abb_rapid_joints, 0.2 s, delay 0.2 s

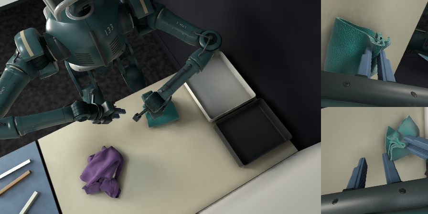R joints 99 48 -115 133 -94 37 -91, 316 -40 861, 1 59 -81, 11 80 59, 30. L joints 89 32 -101 108 105 -85 -17, 343 94 832, -33 1 -94, -94 1 33, 12. Torso joints 318. Base. Camera 747 -44 1807, -36 17 -92, 47 88 -2
T_ROB_R: MoveAbsJ [99.2,47.6,-114.7,133.1,-94.2,36.7,-90.5], vmax, fine, tool0;
T_ROB_R: g_MoveTo 30.1;
T_ROB_L: MoveAbsJ [89.0,31.6,-100.7,107.7,104.7,-84.9,-16.7], vmax, fine, tool0;
T_ROB_L: g_MoveTo 12.3;
Set_torso [318.0];
Set_base [0.0,0.0,0.0];

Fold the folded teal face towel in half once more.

T_ROB_R: MoveAbsJ [86.6,47.1,-114.1,131.1,-106.1,21.4,-86.1], vmax, fine, tool0;
T_ROB_L: MoveAbsJ [88.9,31.6,-100.8,107.6,104.7,-84.9,-16.8], vmax, fine, tool0;
T_ROB_L: g_MoveTo 6.8;
Set_base [-0.1,0.0,0.0];
